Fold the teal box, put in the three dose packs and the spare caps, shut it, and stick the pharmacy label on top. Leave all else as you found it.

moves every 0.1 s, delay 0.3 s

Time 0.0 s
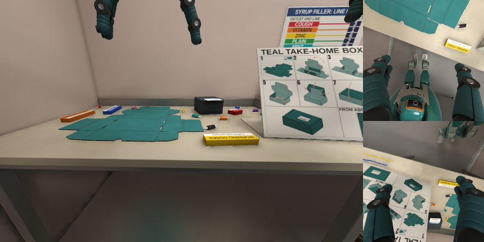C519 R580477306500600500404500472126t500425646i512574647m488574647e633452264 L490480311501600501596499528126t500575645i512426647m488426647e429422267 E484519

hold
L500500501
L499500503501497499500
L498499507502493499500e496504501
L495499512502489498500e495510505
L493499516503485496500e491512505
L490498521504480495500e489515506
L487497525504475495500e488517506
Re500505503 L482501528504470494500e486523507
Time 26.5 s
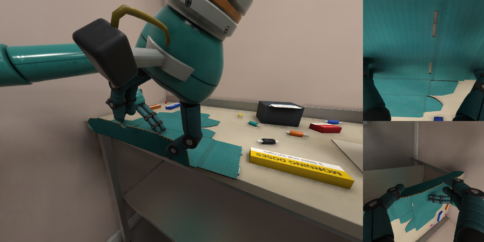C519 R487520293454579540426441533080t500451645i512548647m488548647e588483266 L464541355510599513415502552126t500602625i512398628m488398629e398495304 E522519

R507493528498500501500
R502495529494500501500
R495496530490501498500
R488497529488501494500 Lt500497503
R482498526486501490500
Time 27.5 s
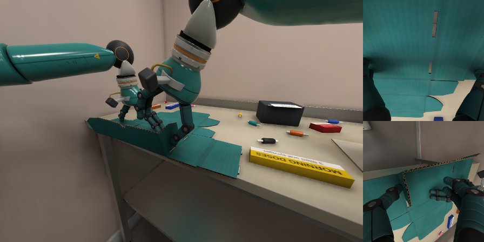C519 R485525316460588526424453545082t500449645i512548647m488548647e578477272 L464540355510599513415502552126t500602625i512398628m488398629e398495304 E522519

R484506500497500494500
Rt500502500 Lt500496502
R500501501
hold
hold
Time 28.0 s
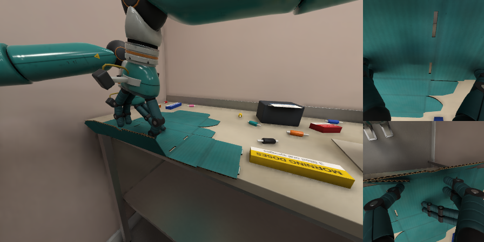C519 R473529318479597513417476550080t500451646i512548647m488548647e552472277 L464540355510599513415502552126t500602626i512398628m488398629e398495304 E522519

R504487498t500504500i500497500m500496500
R509472495t500509493i500489491m500488490e512482500 Lt500498502i500505504
R513461493501500501500t500510489i500489490m500488489e519476499
R517460491502500502500t500509488i500488486m500488486
R530475499503500501500t500509492i500499500m500501501
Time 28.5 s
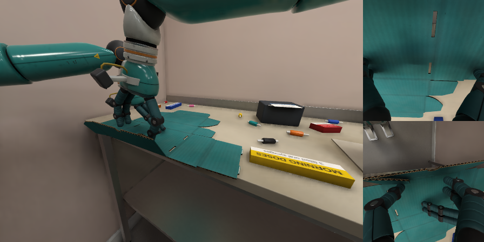C519 R473527318479597513417476550077t500453646i512548647m488548647e553471277 L463540355510599513415502552126t500601626i512397628m488398629e398495304 E522519

R543494509504500499500t500507499i500497501m500497501
R549507515504500497500t500498501i500497495m500497496
R549512516504500496500t500496499i500497493m500497493 Li500506504
R545517518502500496500t500498497i500499495m500499495
R543523520501500496500t500501495i500499498m500499498 Li500506504
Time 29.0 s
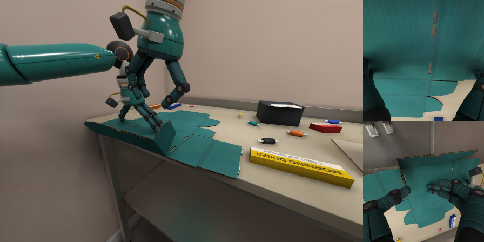C519 R487512317478596518418472549049t500468633i512535638m488535638e568463275 L463540355510599513415502552126t500602625i512397628m488398629e398495304 E522519

R539529522500501495500t500503497e514509494 Li500505504
R535532522500501494500t500504500i500497498m500495499
R529532519500501495500t500509499i500492498m500492498
R523534515499501496500t500500501i500499500m500499500
R513530510500500498500t500498500i500502501m500503501
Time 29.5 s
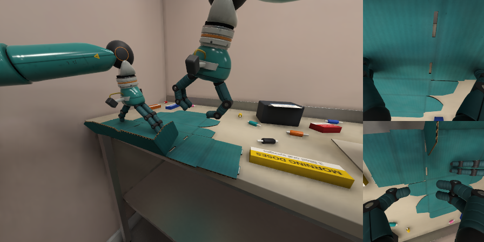C519 R512523326485596522416476548046t500467629i512531631m488530630e582468271 L464540355510599513415502552126t500602625i512398629m488398629e398495304 E522519

R503526504
R499516501
hold
Rm500501500
hold
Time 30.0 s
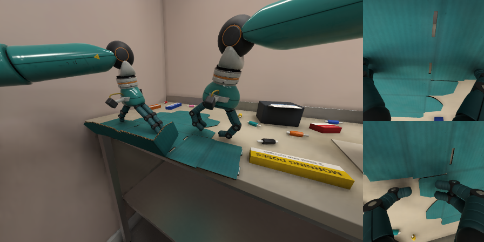C519 R522539333491597522415481549042t500469630i512529630m488528630e582476270 L463541355510599513415502552126t500602625i512397628m488398629e398495304 E522519

R499501502
R497502505500499500500
R494502509500498500500
R493502511500497500500
R493502511500497500500 Li500506505
R495502508t500499501
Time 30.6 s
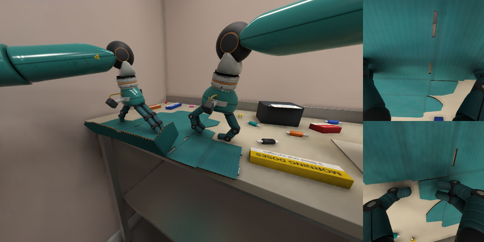C519 R521540334491597522415481548043t500469629i512529630m488530631e581477270 L463541355510599513415502552126t500602625i512397628m488398629e398495304 E522519

R496502505
R497500504
R498498503t500501501 Li500507505
R498496502501499502500
R499492502502499503500t500503500
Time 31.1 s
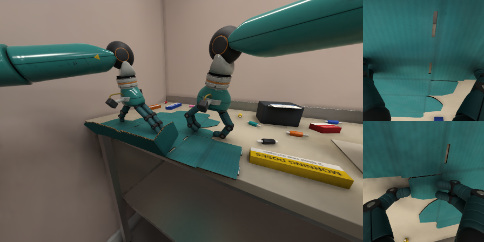C519 R518540337491597521413482546045t500467629i512529630m488530631e576477272 L463541355510599513415502552126t500602625i512397628m488398629e398495304 E522519

R498489502502500503500t500504499 Lt500498503
R496486502502500504500t500505499
R492482504503499506500e507492499
R488479506504498508500t500505498
R483479509505498508500t500506498
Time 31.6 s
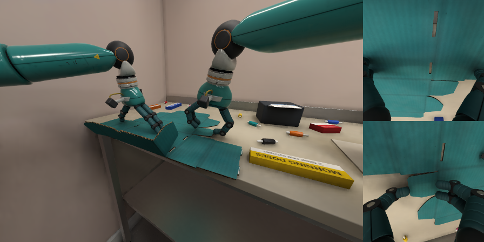C519 R518537338488597523413479545046t500466631i512529630m488530631e578476272 L464541355510599513415502553126t500603625i512398629m488398629e398495304 E522519

R478482511504498508500t500507498 Lt500496502i500505504
R475493513502499506500
R474503513
R474509513500500499500t500500503 Li500505504
R475512513499501497500t500496504
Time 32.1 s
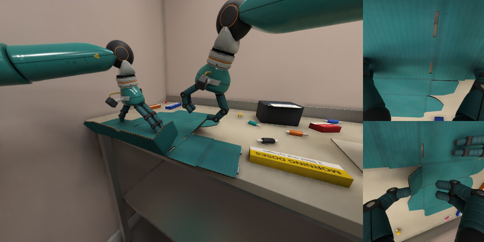C519 R512526341476593529416466541043t500470628i512529630m488530631e579473272 L463540355510599513415502553126t500603626i512399629m488398629e398495304 E522519

R478509514498501496500t500497502
R481514512497501494500t500497502
R483519510497501493500
R488519507497501494500t500498501
R500502501499501498500
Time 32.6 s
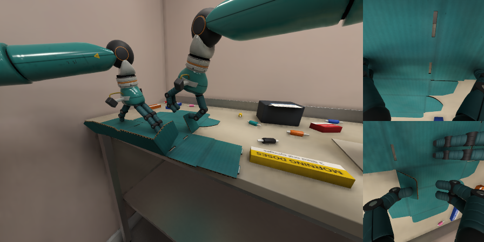C519 R501528347477593527415467542040t500472629i512529630m488530631e562474276 L463540355510599513415502553126t500602625i512397628m488398629e398495304 E522519

R513484494501500503500 Li500506505
R525482492499500510500t500499500e548496498
R530490492494499516500e547505495
R529500494490497518500t500500499e534513493
R527508495487495518500e518517495 Li500507505
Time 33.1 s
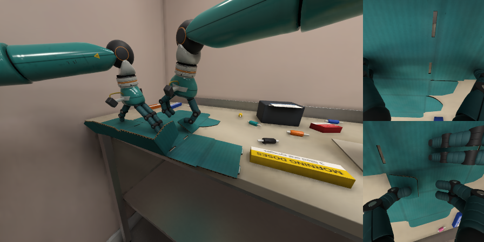C519 R498532349484596524414474544043t500469630i512529630m488530631e554474277 L464540355510599513415502552126t500602626i512397628m488398629e398495304 E522519

R521510497487494514500
R515513497488492510500
R510512498490492508500 Lt500498502
R505508499494496505500 Li500506505
hold
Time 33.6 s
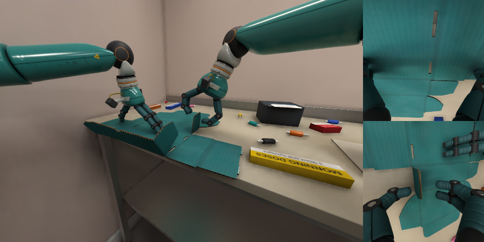C519 R511531345455589505421458545043t500469630i512529630m488530631e568479274 L463540355510599513415502553126t500602625i512398628m488398629e398495304 E522519

R501501500
hold
hold
hold
Rt500503500i500499500m500498500
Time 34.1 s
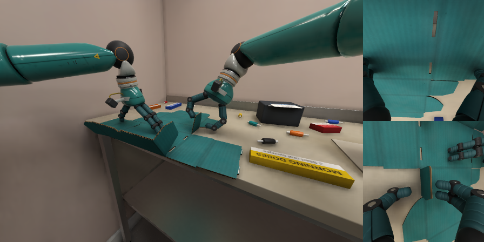C519 R514534344448585493422456544043t500469630i512529630m488530631e561480275 L463541355510599513415502553126t500602625i512397628m488398629e398495304 E522519

Rt500506500i500495500m500495500
Lt500497503i500507506
Rt500504500i500495500m500495500
Ri500495500m500495500
Rt500502500i500495500m500495500 Li500508506
Rt500502500i500495500m500495500
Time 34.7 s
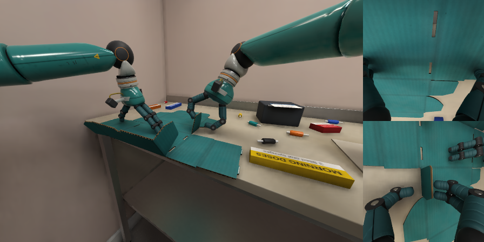C519 R514534344448585494422456544034t500474630i512525630m488526630e561480275 L463541355510599513415502553126t500602625i512397628m488398629e398495304 E522519

Rt500503500i500495500m500495500
Rt500503500i500495500m500495500
Rt500504500i500495500m500495500 Lt500497502
Rt500504499i500495500m500495500
Rt500504499i500495500m500495500
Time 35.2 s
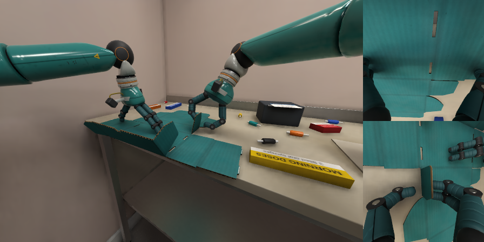C519 R514534344448585494422456544025t500477630i512519630m488519630e561480275 L463540355510599513415502553126t500602626i512398628m488398629e398495304 E522519

Rt500504500i500495500m500495500
Rt500504500i500495500m500495500
Rt500504500i500495500m500495500
Rt500504500i500495500m500495500
Rt500504500i500495500m500495500
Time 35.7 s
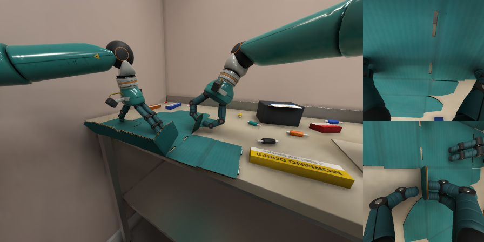C519 R514534344448585494422456544011t500483629i512511630m488511631e561480275 L463540355510599513415502553126t500602625i512398628m488398629e398495304 E522519

Rt500505500
Rt500500499i500499500m500499500
R499499500504500498500t500502498i500498498m500498498
R498496498509499495500t500504497i500496497m500496497
R497494495512499493500t500506496m500496497
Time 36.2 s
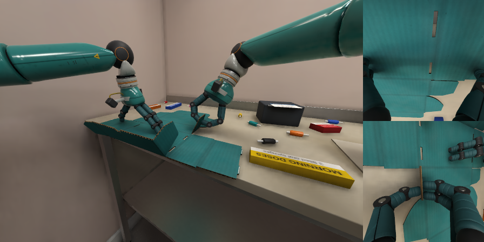C519 R514534344448585494422456544000t500488630i512506631m488505631e561480275 L463540355510599513415502553126t500602625i512398628m488398629e398495304 E522519

R496493494513500492500
R496493493514500492500t500506497i500495498m500496498 L499509498501501502500
R495493492515500492500
R494494491516500492500t500507496i500494497
R494495491516499492500m500496498e516489495
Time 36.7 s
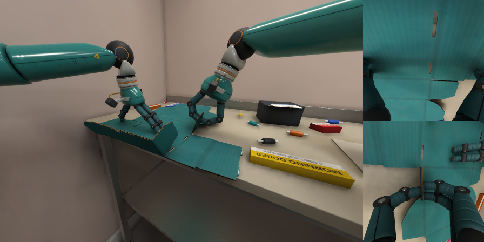C519 R513532342459591510416458535000t500488629i512505630m488504630e574481272 L464540355510599513415502553126t500602625i512398628m488398629e398495304 E522519

R493495491515499491500e511489497 L498509500
R492496490515500491500e507492498
R492498489515500492500e505495498
R492500489515499491500e502496499
R492502489515499491500
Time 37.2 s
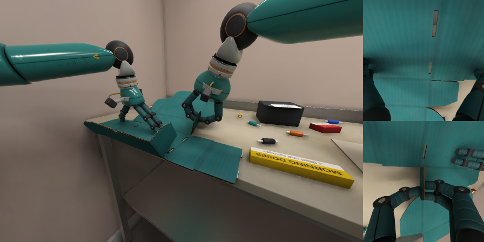C519 R511530338474589538410463524000t500488630i512505631m488503630e584477269 L464540355510599513416502554126t500602625i512397628m488398629e398495304 E522519

R491504489515499491500
R491506489514499491500
R492508489514499491500
R492510489515500491500
R492511490515500491500 Lt500498503i500508506
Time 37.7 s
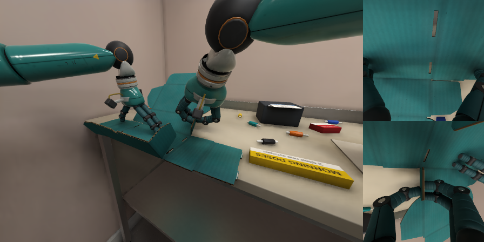C519 R509529334487577563405473514000t500488629i512505631m488503630e585476269 L463541355510599513416502555126t500602625i512397628m488398629e398495304 E522519

R493511493511500493500
R498507500499500499500
R502504506489500504500e505493499
R504501510486500507500e508489498
R504500510485500508500 Lt500498502
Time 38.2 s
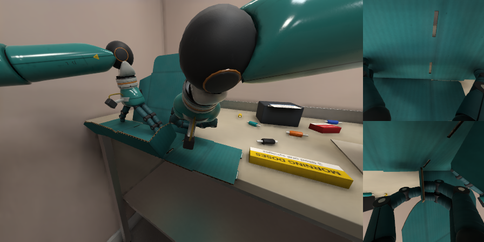C519 R506529330496560580402482508000t500489629i512505631m488504630e581480270 L464541355510599513416502555126t500602626i512398628m488398629e398495304 E522519

R504500511485500508500 Lt500498501
R504500511486500508500
R504500511486499508500i500494496m500497499
R504500511486499508500
R504500511486500508500
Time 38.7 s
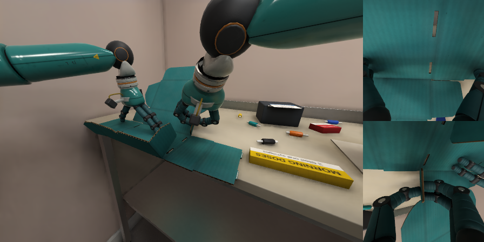C519 R508529333487578562405473515000t500488629i512505630m488504630e584476269 L464541355510599513416502555126t500602626i512398628m488398629e398495304 E522519

R504500510488500507500
R502499506494500504500 Lt500497502
hold
hold
R501499503497500502500t500507496i500495497
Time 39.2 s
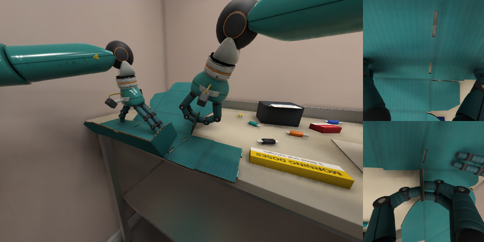C519 R510530337475588541409464522000t500488629i512505630m488504631e585475269 L464541355510599513416502554126t500602625i512398628m488398629e398495304 E522519

R502499505493500504500t500503498i500497498m500498499
R503499505489500506500t500499500i500501500m500501500
R502499504486500507500t500498500i500502500m500502500
R502500502485500508500t500497500i500503500m500503500
R501502501484500509500t500496500i500504500m500504500
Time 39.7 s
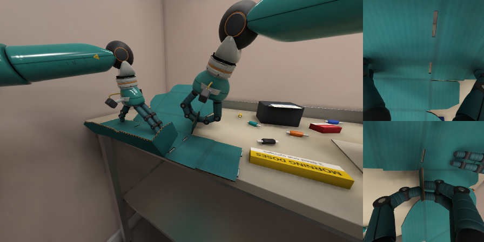C519 R510530338472589535411462525000t500488630i512505631m488504631e584476269 L464541355510599513415502553126t500602625i512398628m488398629e398495304 E522519

R501503501484500509500t500495500i500508500m500510500
R500502500484500509500t500498500m500508500
R500502500484500509500i500505500 Lt500498502
R500501501484500509500i500503500
R500501501484500508500
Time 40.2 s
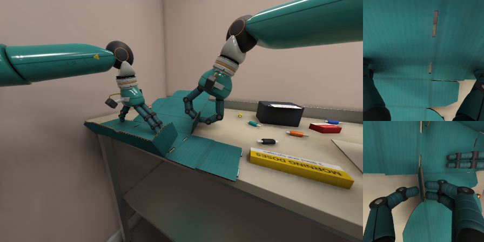C519 R511529338457590508417457537012t500483630i512512631m488512631e579479271 L464541355510599513415502553126t500602625i512398628m488398629e398495304 E522519

R500501501486500508500 Li500508506
R500502501492500505500
R500501501497500501500
hold
hold
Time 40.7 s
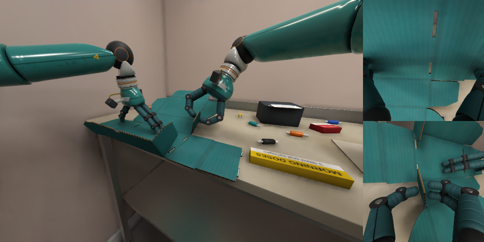C519 R510529337443581484424456549015t500483630i512516631m488515631e565480275 L464541355510599513415502553126t500602625i512398628m488398629e398495304 E522519

hold
hold
R501502501
hold
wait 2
Rt500506500i500495500m500494500
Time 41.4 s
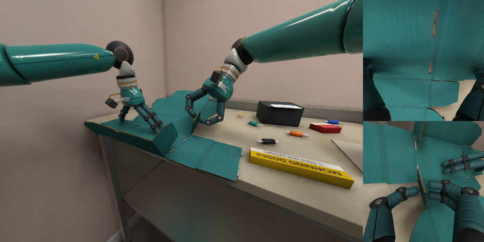C519 R510529337443581483424457549015t500483630i512516631m488515631e562480275 L464541355510599513415502553126t500602625i512398628m488398629e398495304 E522519

hold
Rt500505500i500495500m500494500
Rt500504500i500495500m500494500
Rt500503500i500495500m500494500
Rt500499499i500495499m500499499
Rt500501498i500499499m500497498 Lt500497502
Rt500506496i500497498m500494496
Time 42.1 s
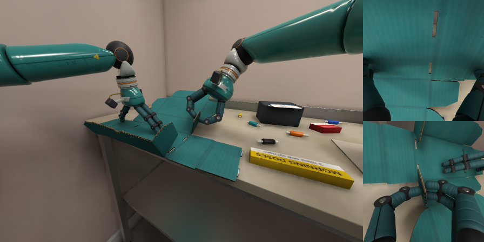C519 R511529337443581483424457549003t500489630i512510631m488509631e562480275 L464541355510599513415502553126t500602625i512398628m488398629e398495304 E522519

Rt500510494i500495496m500492495
Rt500510494i500494496m500491495
R499500500503500498500t500510494i500493496m500490495
R498500498508500495500e527500496
R497500496512500492500
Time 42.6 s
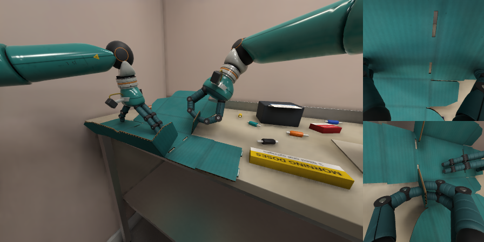C519 R511530337443581483424457549001t500489629i512507630m488508631e562480275 L464541355510599513415502553126t500602625i512398628m488398629e398495304 E522519

R496500495514500491500m500490494 Lt500498502
R495500494515500491500
R496501494515500491500
R496502494515500491500
R495503494515500490500
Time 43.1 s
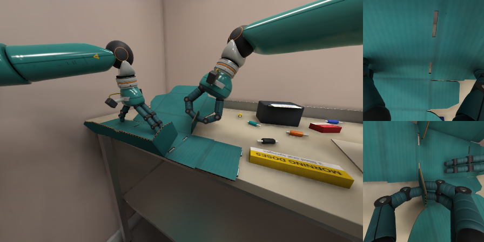C519 R510529336453588497419458541000t500490629i512507630m488507632e574479273 L463541355510599513415502553126t500602625i512398628m488398629e398495304 E522519

R495504494515500490500
R495504494515499490500
R496505495515499490500
R496506495515499490500e501491500
R496507495516499490500
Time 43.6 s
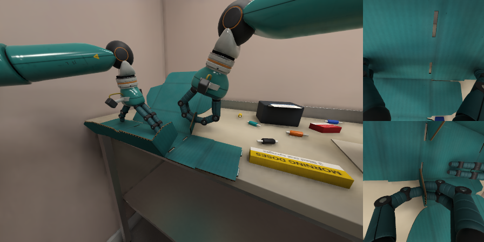C519 R508529333468592521412463530000t500490629i512506629m488507631e582475270 L464541355510599513415502553126t500602625i512398628m488398629e398495304 E522519

R496508495516499490500
R496508496515499490500
R497509496515499489500 Lt500497503
R497510497515499489500
R497510497515499490500
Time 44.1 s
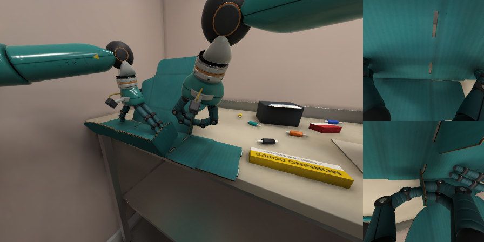C519 R507530330485586550405473518000t500491628i512506629m488507631e583471270 L464541355510599513415502553126t500602625i512398628m488398629e398495304 E522519

R497510498514499491500
R499507501508500495500
R500505503
hold
R500505504500500499500t500508496m500491494
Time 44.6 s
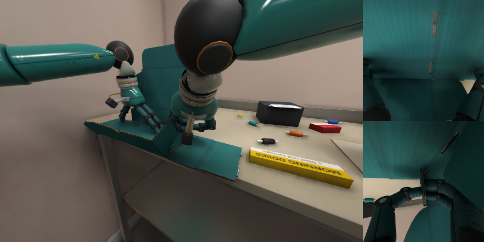C519 R505532327498570571401487510000t500491628i512506629m488506631e578472272 L464541355510599513415502553126t500602626i512398629m488398629e398495304 E522519

L496503499502500501500
R501504504 L489485497507498499500
L482468495511499496500
L480461494513507496500t500501499i500500501
L481467492512515498500t500502498i500495496
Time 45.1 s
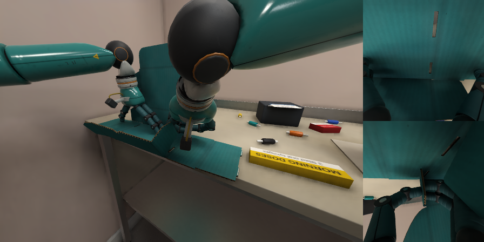C519 R505532327499569573401488510000t500491628i512506629m488506631e577473272 L463540355511598514415502553126t500602626i512398629m488398629e397495304 E522519

L484475492510521501500i500494495
L486481493509524502500
L486484493508524502500t500501499
L486486493507524502500e483481479
L486489494507524502500e486486480
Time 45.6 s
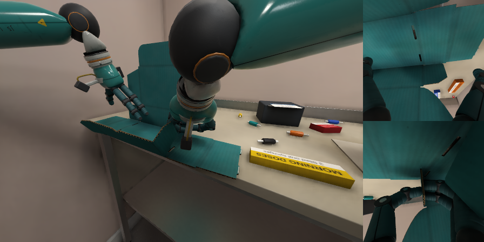C519 R505532327499569573401488509000t500491629i512506629m488506630e577473272 L454523352519593531426493567126t500601626i512400631m488398629e381482293 E522519

L486493495506524502500e487492481
Re498501502 L485497496505525502500
L485499496504525502500
L485501497503525502500
L487503497503522502500
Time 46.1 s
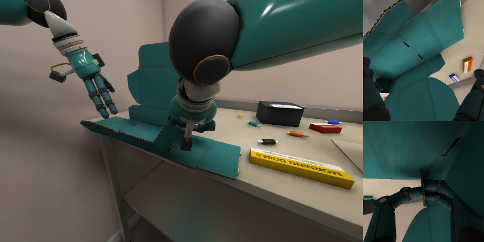C519 R505533327499569573401488509000t500491629i512506629m488506630e577473272 L447516348529590533459480589126t500602626i512399629m488398629e371473282 E522519

L492503499502513502500
hold
hold
hold
hold
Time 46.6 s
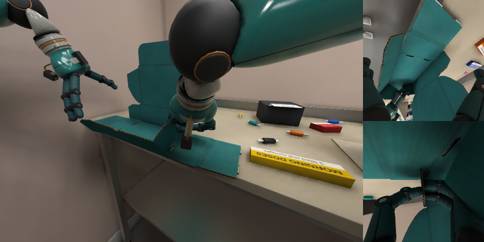C519 R505532327499569573401488509000t500491629i512506629m488506630e577472272 L440515346539589525502472596126t500602626i512399629m488398629e368477276 E522519

hold
L500501501
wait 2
L505509503499503497500
L511516506498506495500
L512513510497507495500
L511506513496506497500
